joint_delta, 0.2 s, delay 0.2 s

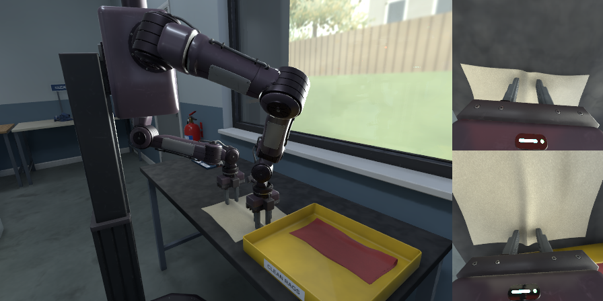R joints 64 33 -118 87 -46 -20 47, 372 -167 14, 0 0 -100, 100 8 0, 35. L joints -8 -2 -31 85 30 -77 96, 352 53 14, 0 0 -100, 100 9 0, 36. Torso joints 910. Base. Camera -43 -837 526, 38 88 -28, 91 -41 -5

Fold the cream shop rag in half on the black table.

R497502498501504498498482 L495501500501500504500481 B500500500
